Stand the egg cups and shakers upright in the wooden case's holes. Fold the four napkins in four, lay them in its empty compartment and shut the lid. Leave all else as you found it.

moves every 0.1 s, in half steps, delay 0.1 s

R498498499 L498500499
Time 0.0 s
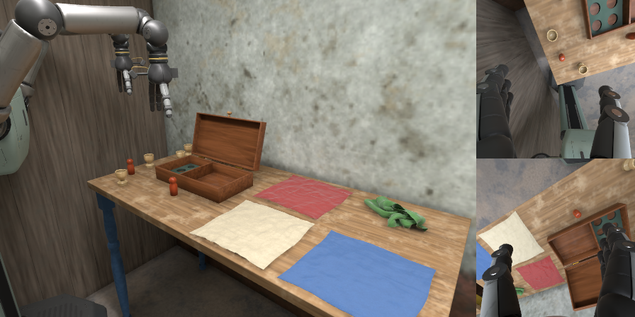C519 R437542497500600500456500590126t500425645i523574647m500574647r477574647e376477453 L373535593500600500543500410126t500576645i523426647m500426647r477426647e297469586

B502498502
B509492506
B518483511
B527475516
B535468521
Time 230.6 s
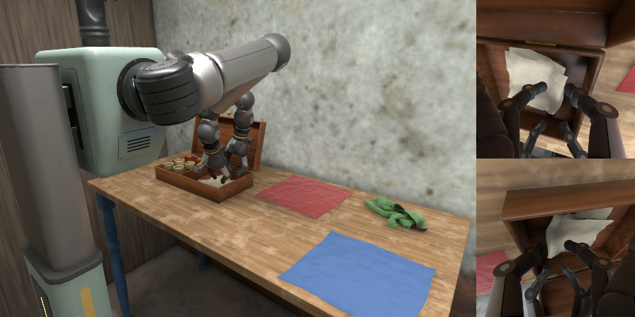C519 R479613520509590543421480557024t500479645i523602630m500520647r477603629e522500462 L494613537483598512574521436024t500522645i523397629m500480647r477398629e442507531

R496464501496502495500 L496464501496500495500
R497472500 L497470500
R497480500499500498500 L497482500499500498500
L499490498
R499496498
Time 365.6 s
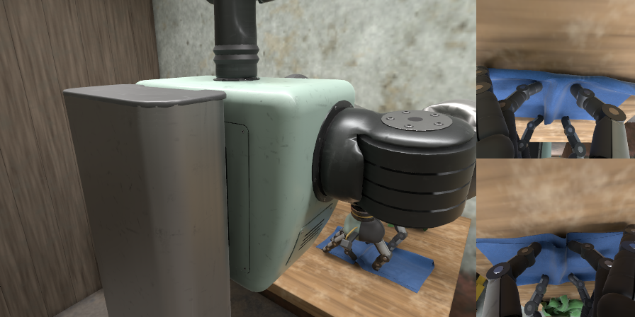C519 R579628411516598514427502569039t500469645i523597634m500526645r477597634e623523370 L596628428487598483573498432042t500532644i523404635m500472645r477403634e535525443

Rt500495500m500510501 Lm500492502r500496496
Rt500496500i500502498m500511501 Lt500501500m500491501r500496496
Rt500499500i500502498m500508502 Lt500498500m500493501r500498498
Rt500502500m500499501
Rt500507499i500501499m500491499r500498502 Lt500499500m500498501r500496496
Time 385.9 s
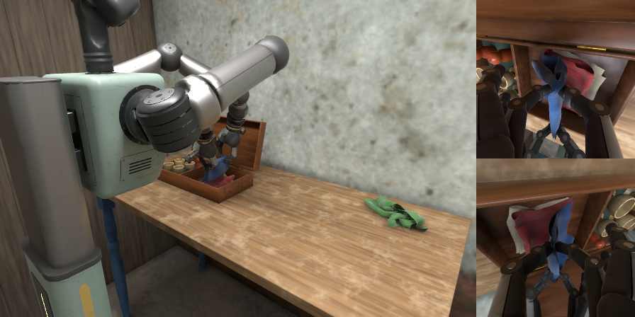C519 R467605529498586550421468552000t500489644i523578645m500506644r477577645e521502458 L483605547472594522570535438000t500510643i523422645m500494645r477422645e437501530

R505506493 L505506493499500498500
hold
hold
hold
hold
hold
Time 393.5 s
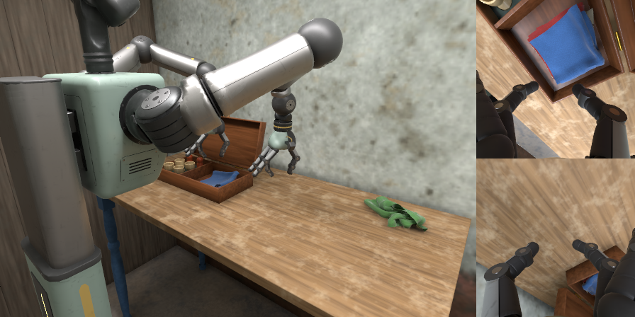C519 R537596488499600501405500469049t500466645i523602629m500533647r477601631e542496418 L472592529496600500596504526049t500534645i523397629m500467646r477399631e409493548

R594510486502472499500e515530490 L476498491500470497500e478504511
R599512488500472500500 L478498493500470497500
R600512489502470499500e507520508 L476498491502470499500
R596510491502470499500e506524510 L475498493502470499500
R594510486500472497500e504526520 L475500490500470497500
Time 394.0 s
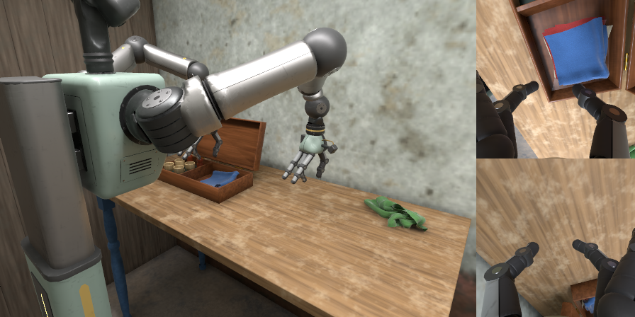C519 R563599484499600500417499445049t500466645i523602629m500533647r477601631e544502417 L466592527498600500585502553049t500534645i523397629m500467646r477399631e403494550

R591510489500472497500e504530526 L476498491500470497500
R577508491500476497500e502526527 L478498493499474498500
R562506491502482499500 L483498493499478498500
R540504494502488499500 L488500495500486500500
R521500497499492498500 L492500497502492499500
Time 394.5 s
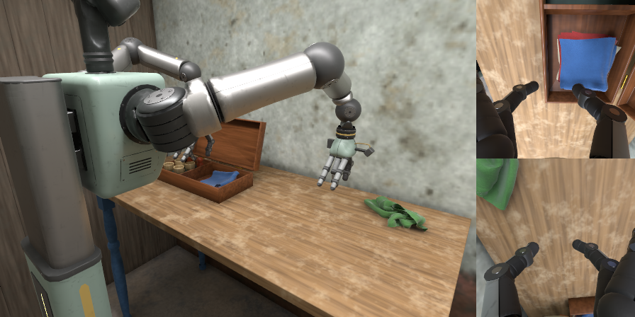C519 R586602482499600500431500427049t500466645i523602629m500533647r477601631e545508422 L461592525500600500569500573049t500534645i523397629m500467646r477399631e397495553

R509500498499496498500
R500498500
R499498498
hold
B500499500
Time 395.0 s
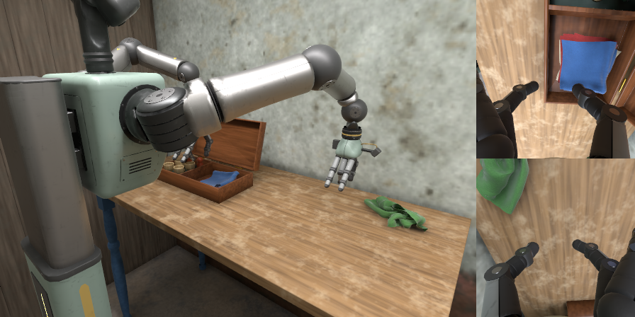C519 R589602481500600500434500425049t500466645i523602629m500533647r477601631e545509425 L460592525500600500566500575049t500534645i523397629m500467646r477399631e396495553

B500494500
B500483500
B500470501
B500459501
B500450501
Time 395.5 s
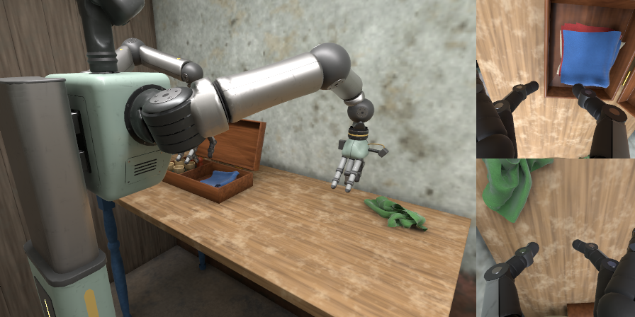C519 R593601478501600500434500425049t500466645i523602629m500533647r477601631e550509420 L464592521501600500566500575049t500534645i523397629m500467646r477399631e401495549

B500443501
B500439501
B500438501
B500438501
B500442501
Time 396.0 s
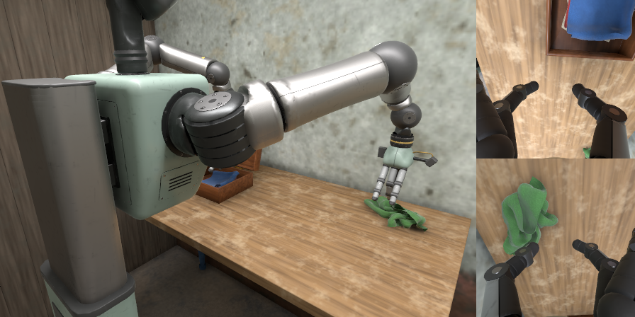C519 R617602458500600500434500425049t500466645i523602629m500533647r477601631e572509401 L488592500500600500566500575049t500534645i523397629m500467646r477399631e424495529

B500448501
B500456501
B500466501
B500478500
B500490500
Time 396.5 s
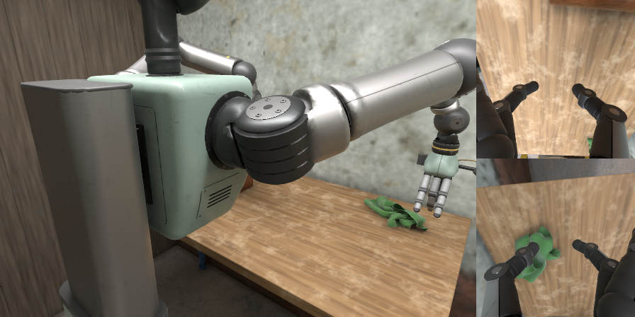C519 R638602440500600500435500424049t500466645i523602629m500533647r477601631e592509384 L509592482500600500565500576049t500534645i523397629m500467646r477399631e443495511

hold
hold
hold
hold
hold
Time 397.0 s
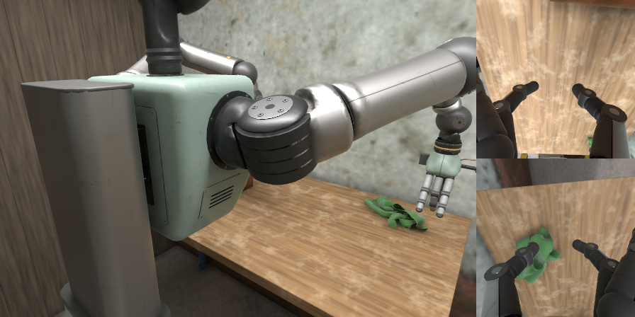C519 R638602440500600500435500424049t500466645i523602629m500533647r477601631e594509382 L509592482500600500565500576049t500534645i523397629m500467646r477399631e445495510

hold
hold
R497504503t500501500m500499500r500502498
R500512506t500505500m500495500
R502526511502502499500e503530516
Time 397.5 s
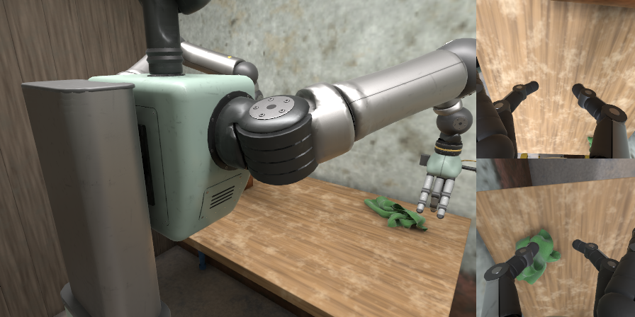C519 R639603440500600500435500424049t500466645i523602629m500532647r477601631e594509383 L509592482500600500565500576049t500534645i523397629m500467646r477399631e445495510

R506538516502504499500t500505500m500495500r500502498e503540519
R507544518502504499500t500503499m500495499
R505546522502504499500t500508498i500496503m500487497r500499500
R503544521502504499500t500501500i500501500m500498500r500502498
R502540517502504499500t500505500i500499501m500494499r500502498e495542525
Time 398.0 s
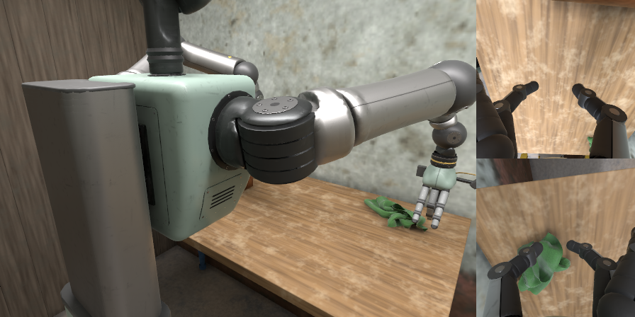C519 R641612444501600501433501426034t500472644i523601630m500524646r477599632e594518388 L509592482500600500565500576049t500534645i523397629m500467646r477399631e445495510

R501532510t500499501i500503498m500505501e499536514
R498528504r500504496
R497526503i500501499m500505501
R494524502
R494520502t500499500
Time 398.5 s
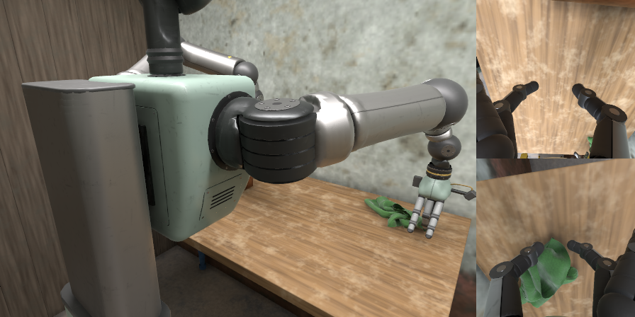C519 R641623447501600501431502427034t500473645i523603629m500525646r477598633e593526393 L509592482500600500565500576049t500534645i523397629m500467646r477399631e445495510

R496516501
R497512503r500504496
R497510503r500506494
R496510501
R496510501
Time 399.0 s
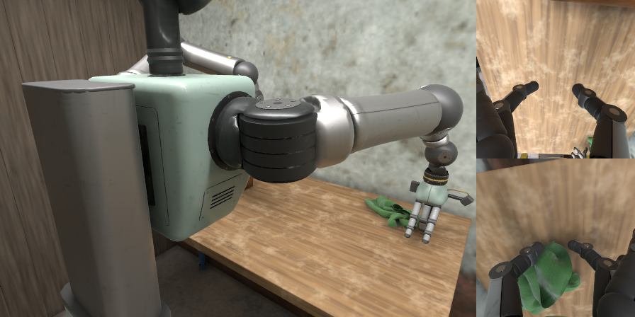C519 R640627448501600501431502427035t500473645i523603629m500526646r477598633e593529394 L509592482500600500565500576049t500534645i523397629m500467646r477399631e445495510

Rr500504496
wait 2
R497498500t500497500m500503500
R494494502m500504500
R492494507t500497500m500505500r500504496
R491496505m500502500
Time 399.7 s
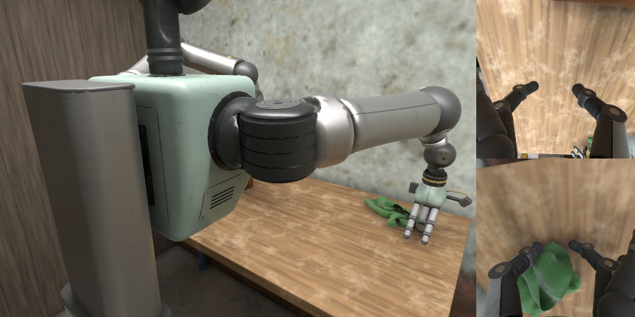C519 R640628449501600501431502427039t500471645i523603629m500528646r477598633e593529395 L509592482500600500565500576049t500534645i523397629m500467646r477399631e445495510

R493502504
R496504501m500499500
Rr500504496
hold
Rt500503500m500497500
Rt500502500
Rt500508498i500496503m500488497r500503498
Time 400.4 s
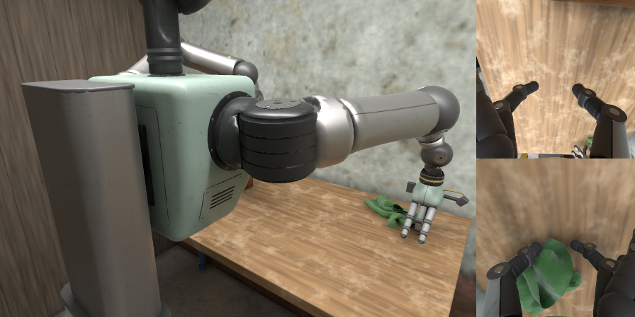C519 R639628450501600501431502427042t500470645i523603629m500530646r477598633e592530395 L509592482500600500565500576049t500534645i523397629m500467646r477399631e445495510

Rt500514496i500494505m500479494r500499500
Rt500515496i500494505m500479494r500496503
Rt500496502i500503498m500507503r500504496
Rt500495502m500508504
Rt500499502i500502498m500502503r500503497
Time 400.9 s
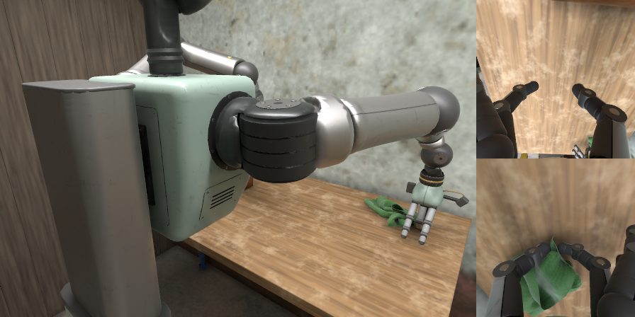C519 R639628450501600501431502427010t500482642i523597633m500510641r477596634e593530395 L509592482500600500565500576049t500534645i523397629m500467646r477399631e445495510

Rt500506499i500496503m500491498r500495504
Rt500510497i500494505m500485495
Rt500516494i500494505m500477490r500494505
Rt500515494i500494505m500481491r500493505
Rt500514495i500493505m500484493r500493504
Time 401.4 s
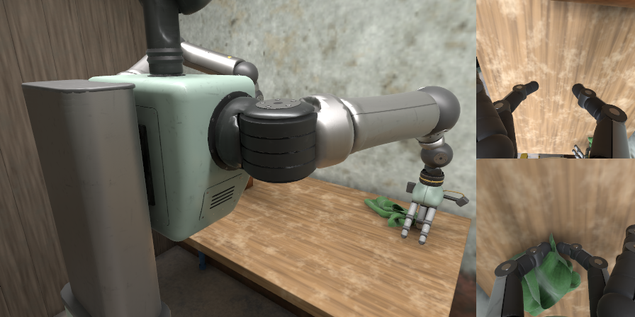C519 R639628450501600501431502427002t500486642i523596634m500505641r477596635e593530395 L509592482500600500565500576049t500534645i523397629m500467646r477399631e445495510

Rt500511496i500493505m500487494r500493504
Rt500514495m500483492r500493504
Rt500515494i500496503m500481490r500494503
Rt500516493i500498501r500494503
Ri500499500m500480489r500495503
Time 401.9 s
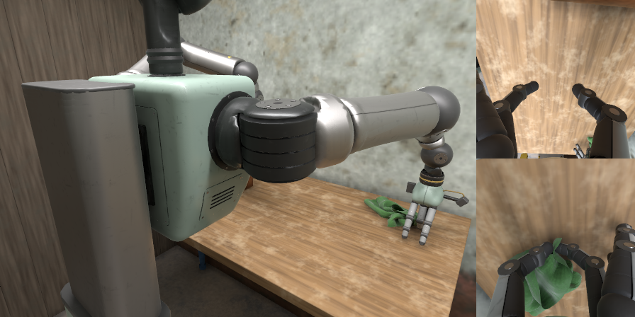C519 R639628450501600501431502427000t500488643i523588641m500504642r477585641e593530395 L509592482500600500565500576049t500534645i523397629m500467646r477399631e445495510

Ri500501499m500479489
Rr500496502
Rt500517492r500496502
R497494497m500479488
R498488494
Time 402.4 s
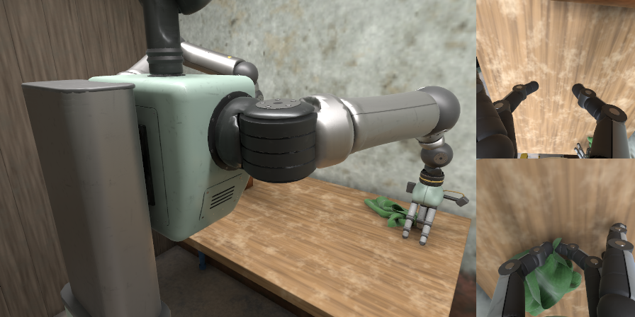C519 R639628450501600501431502427000t500488643i523584643m500504643r477578645e593530395 L509592482500600500565500576049t500534645i523397629m500467646r477399631e445495510

R499480493
R498474491
R496470490498500501500
R496470490
R498474491498500501500
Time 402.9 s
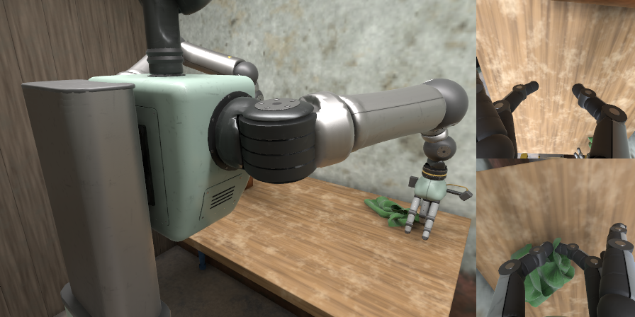C519 R639622448501600501431501427000t500488643i523584643m500504643r477577645e594526392 L509592482500600500565500576049t500534645i523397629m500467646r477399631e445495510

R498476491498500501500
R499484493
R497492497
hold
hold
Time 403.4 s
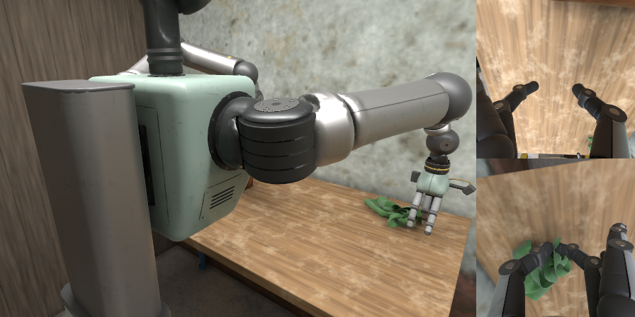C519 R639618447500600500431500427000t500488643i523584643m500504643r477577645e594523391 L509592482500600500565500576049t500534645i523397629m500467646r477399631e445495510

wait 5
R497496497 L499496498
R497488497e498490504 L499488498e501490502
R496476498e497478505 L499478498e501478502
R497466500e498468507 L497466500e501466502
R497458500e497460505 L496458498e500458500
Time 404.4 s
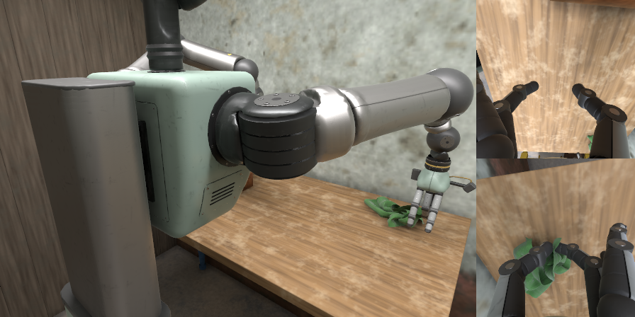C519 R639615447500600500431500427000t500488643i523584643m500504643r477577645e594520391 L510589482500600500565500576049t500534645i523397629m500467646r477399631e445492510

R499448498e498454504 L499448498e499454498
R497446497e498454504 L499448498e499454498
R496448498e498456504 L497450500e499454498
R496454498e498460504 L497454500e500458500
R499458498e497462505 L499460498e503460500
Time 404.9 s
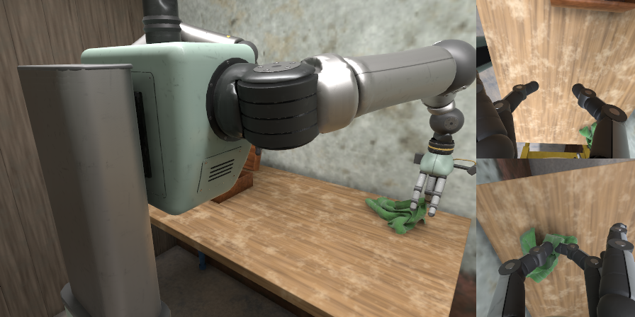C519 R638602447500600500431500427000t500488643i523584643m500504643r477577645e594508391 L509576482500600500565500576049t500534645i523397629m500467646r477399631e445480509

R499458498e498462507 L499460498e503460500
R497458500e497462505 L497458500e501460502
R496456498e498458504 L497456500e500458500
R497456497e498460504 L499458498e502458499
R497460497e497464505 L497462497e503462500
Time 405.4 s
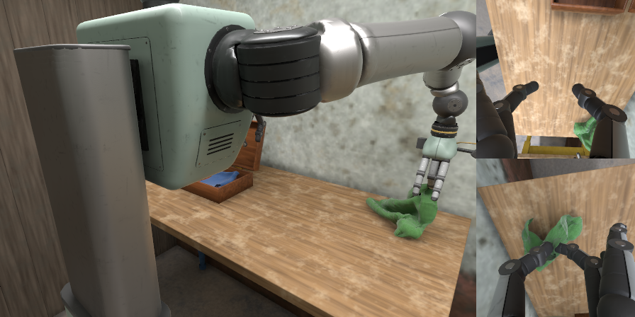C519 R638591447500600500431500427000t500488643i523584643m500504643r477577645e594496391 L509565482500600500565500576049t500534645i523397629m500467646r477399631e445469509

R499458498e498462507 L499458498e501462502
R497458500e498460507 L497458500e501460502
R497456500e498460504 L497456500e500458500
R496458498e498462504 L496460498e502460499
R497456497e498462504 L499458498e502460499
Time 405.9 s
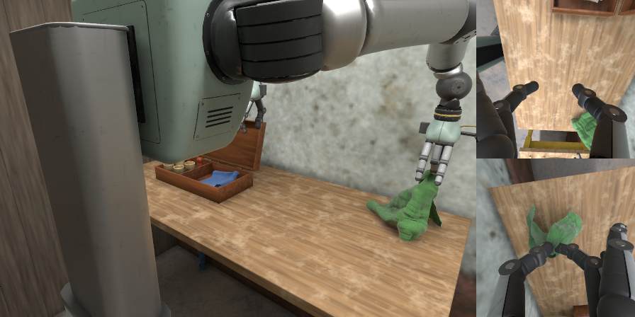C519 R639581447500600500431500427000t500488643i523584643m500504643r477577645e594485391 L509555482500600500565500576049t500534645i523397629m500467646r477399631e445458509

R497462497e497464505 L499462498e503464500
R499466498e498466507 L499466498e504464502
R497478500e498476507 L497480500e505474503
R497490500 L497490500
hold
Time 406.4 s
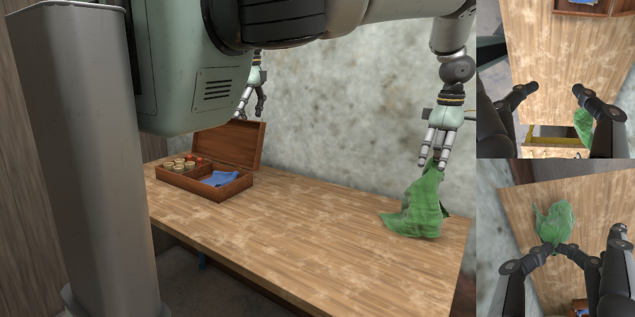C519 R638571447500600500431500427000t500488643i523584643m500504643r477577645e594476391 L509544482500600500565499576049t500534645i523397629m500467646r477399631e445448510

hold
hold
hold
hold
hold
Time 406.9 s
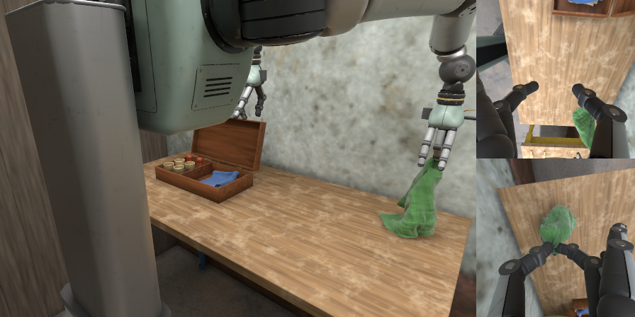C519 R639571447500600500431500427000t500488643i523584643m500504643r477577645e594475391 L509544482500600500565500576049t500534645i523397629m500467646r477399631e445448510

R493490498 L497502500
R489482499 L497506500499500498500
R482468497 L496510498
R476456497500498500500 L494514500497500497500
R472448498 L494518500496500495500
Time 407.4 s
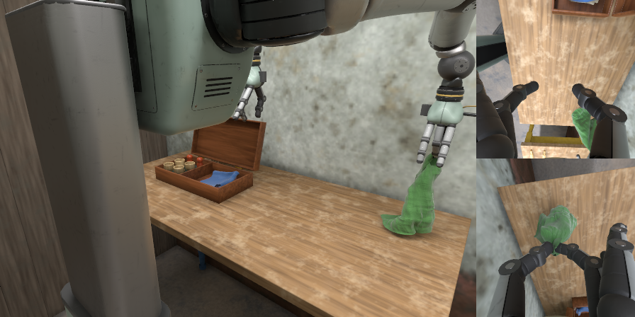C519 R637567447500600500431500427000t500488643i523584643m500504643r477577645e594473389 L509546482501600500565500576049t500534645i523397629m500467646r477399631e445449510

R470448499 L494522500495500494500
R469448501497498500500 L494528502495500494500
R470446499 L493530504496500493500
R470446499500498500500 L493530504495500494500
R469446498e492456488 L493530501493502492500
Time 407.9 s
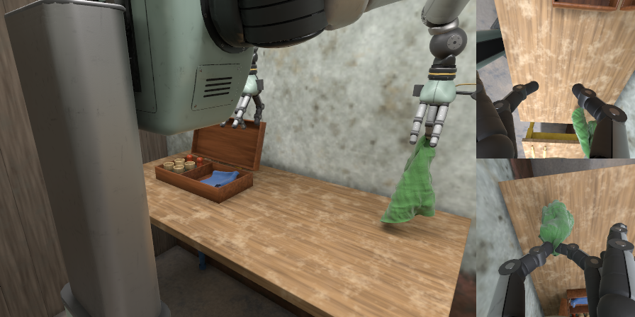C519 R629553447500600499433500426000t500488643i523584643m500504643r477577645e594464385 L508552482506600495565500576049t500534645i523397629m500467646r477399631e441454514

R468448496500498500500e488452492 L496530501493502492500
R465448499 L493532501493500492500
R461456497500498500500e490464485 L493530504496500493500
R455460497502498499500e491464481 L494530502496500493500
R451464495503500497500e495472476 L493530501495500494500
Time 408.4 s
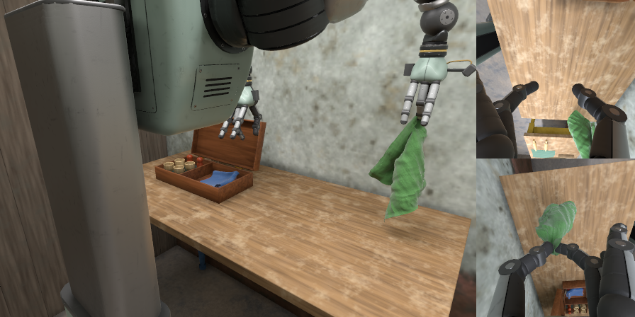C519 R621540447501600500434501425000t500488643i523584643m500504643r477577645e592453380 L507561483512599490566500575049t500534645i523397629m500467646r477399631e435462517

R448470495 L493530501493500492500
R447472493503500497500 L494530502493500492500
R444472496503500497500e490468479 L494532502495500494500
R444474496504500499500e487466482 L497528503495500494500
R445478497504500499500 L497522503493500492500
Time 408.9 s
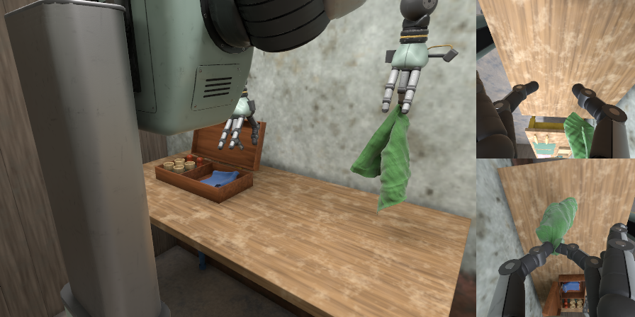C519 R607532446504600503434505425000t500488643i523584643m500504643r477577645e591446373 L506570484518597484566500575049t500534645i523397629m500467646r477399631e430469519

R446484496502500499500 L497520503492500491500
R448488500 L498516501494500490500
R449492505500500500500 L498516501492500491500
R450496506 L500514503492500491500e482514500
R451498505 L500514503492500491500
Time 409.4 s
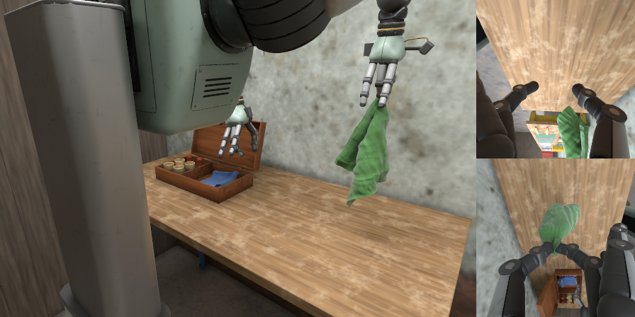C519 R593528447505600505434507425000t500488643i523584643m500504643r477577645e589442371 L507575485525594478566500575049t500534645i523397629m500467646r477399631e423475520

R451498505e489484512 L500514500492500491500
R451500505e482476513 L500514500492500491500
R449498505e483480514 L500514503495500491500
R449498505 L500514503495500491500
R450498506 L500512503493500492500
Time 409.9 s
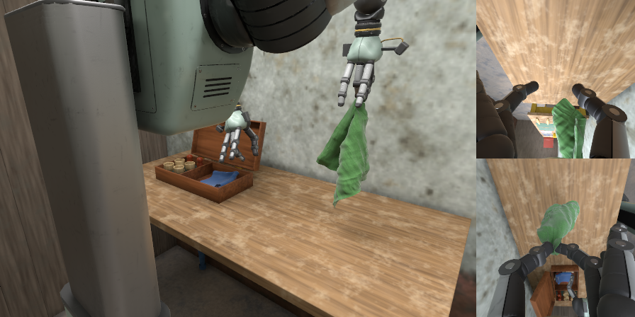C519 R580528449505600505434507425000t500488643i523585643m500504643r477577645e586438374 L507579485533590471566500575049t500534645i523397629m500467646r477399631e418480520

R453500504 L498510501495500494500
R454500505 L500508500496500495500
R463500503 L499506498497500497500
R477498501 L500502497497500497500
R489498499 L500500497
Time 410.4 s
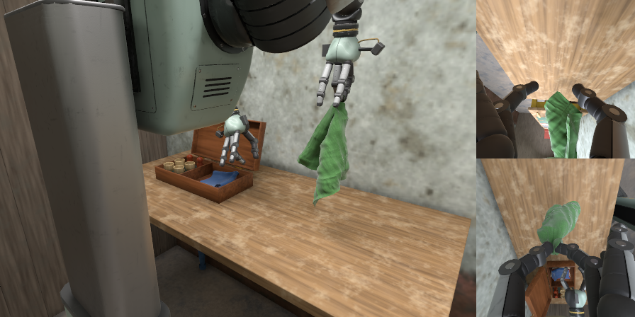C519 R568528451505600505434507425000t500488643i523585643m500504643r477577645e584437378 L507582486537587467566500575049t500534645i523397629m500467646r477399631e415483520

hold
hold
hold
hold
R499500496
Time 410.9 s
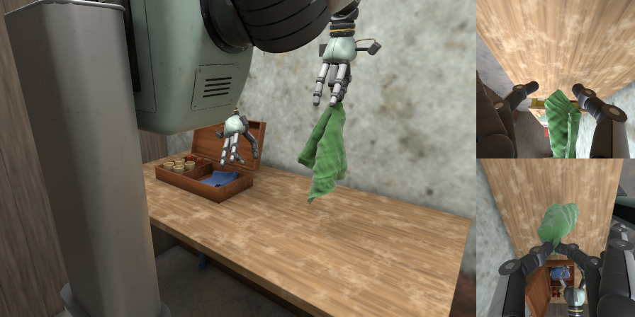C519 R567528451505600505434507425000t500488643i523585643m500504643r477577645e584437379 L508582486538586467566500575049t500534645i523397629m500467646r477399631e414483520

hold
R500500497
hold
hold
hold
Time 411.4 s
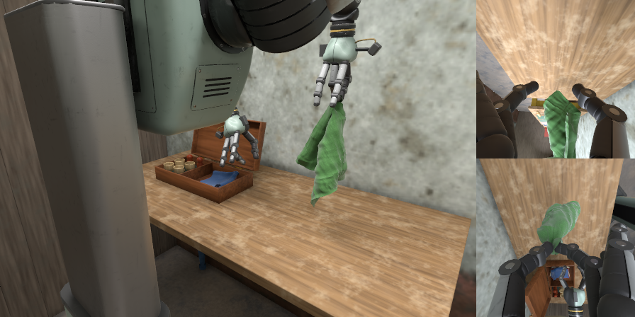C519 R567528451505600505434507425000t500488643i523585643m500504643r477577645e584437378 L508582486538586467566500575049t500534645i523397629m500467646r477399631e414483520

hold
hold
hold
hold
hold
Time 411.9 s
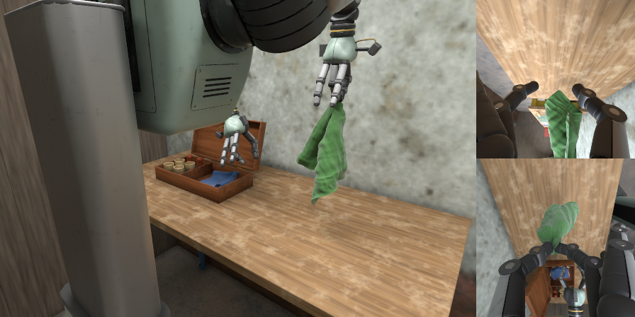C519 R567528451505600505434507425000t500488643i523585643m500504643r477577645e584437378 L508582486538586467566500575049t500534645i523397629m500467646r477399631e414483520

hold
hold
hold
hold
hold
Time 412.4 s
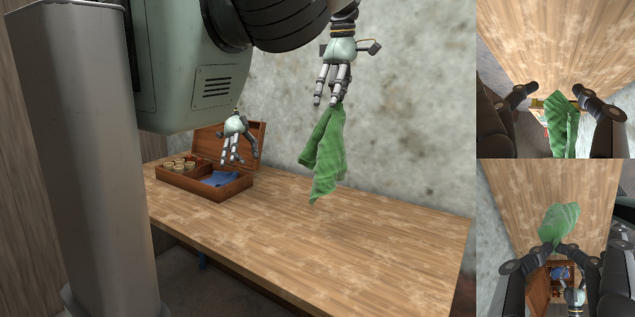C519 R567528451505600505434507425000t500488643i523585643m500504643r477577645e584437378 L508582486538586467566500575049t500534645i523397629m500467646r477399631e414483520

hold
hold
hold
hold
hold
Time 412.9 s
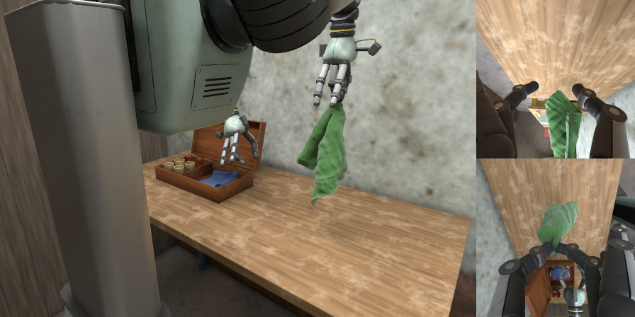C519 R567528451505600505434507425000t500488643i523585643m500504643r477577645e584437378 L508582486538586467566500575049t500534645i523397629m500467646r477399631e414483520

hold
hold
hold
hold
hold
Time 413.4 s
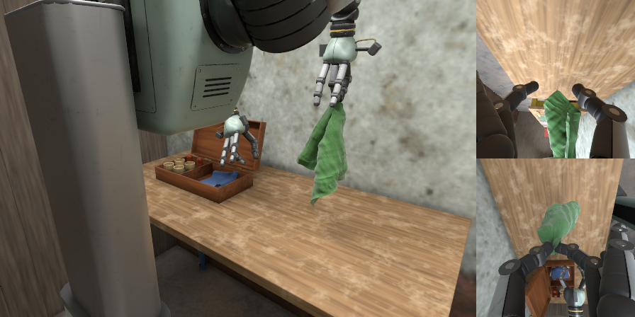C519 R567528451505600505434507425000t500488643i523585643m500504643r477577645e584437378 L508582486538586467566500575049t500534645i523397629m500467646r477399631e414483520

hold
hold
hold
hold
hold
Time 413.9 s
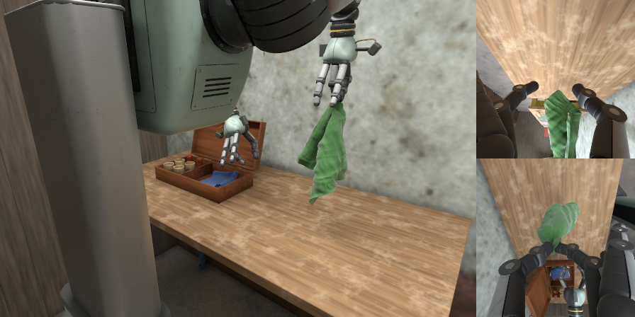C519 R567528451505600505434507425000t500488643i523585643m500504643r477577645e584437378 L508582486538586467566500575049t500534645i523397629m500467646r477399631e414483520

hold
L506496498t500498500m500502500
L515492493499500498500
L529486488496500495500t500492499i500502502m500512498r500501500
L542480485495500494500t500497500i500500499m500502500r500498498
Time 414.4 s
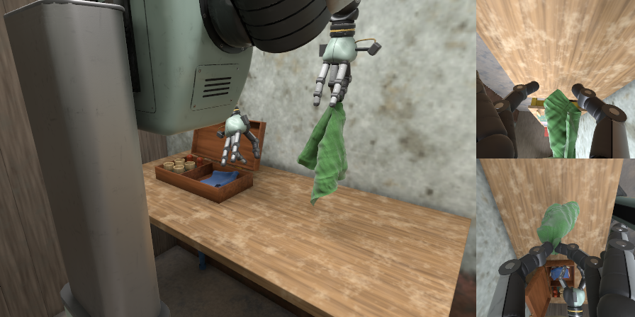C519 R567528451505600505434507425000t500488643i523585643m500504643r477577645e584437378 L509581486538586466566500575048t500533645i523397629m500468646r477399631e416483520

L552476481493500492500t500495499i500501500m500506499r500498498
L558474479493500492500t500501500i500499499m500497501r500497498
L560474477494500490500i500496496r500496496e537498503
L558474479494500490500i500496496r500497497
L557472480493500492500i500496496
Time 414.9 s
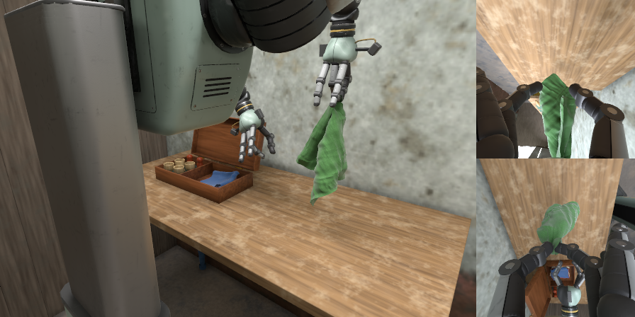C519 R567528451505600505434507425000t500488643i523585643m500504643r477577645e584437378 L523575481544581461566500575040t500530644i523400632m500472646r477399631e424483520

L558474479493500492500i500498498
L557478480492500491500
L550484481493500492500
L538498480
L528514481
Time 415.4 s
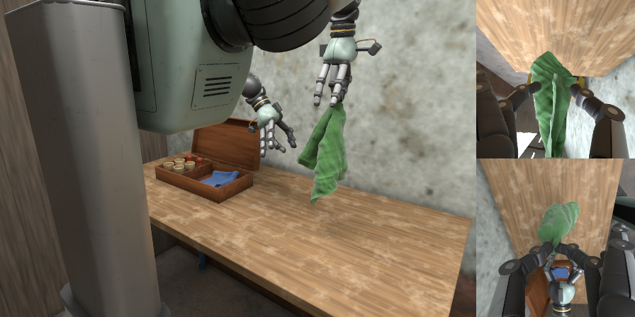C519 R567528451505600505434507425000t500488643i523585643m500504643r477577645e584437378 L539569476549575456566500575041t500530644i523401632m500471647r477397629e434485520

L523524480500500497500
L518526482
L513522484
L511518488e520506496
L509516489
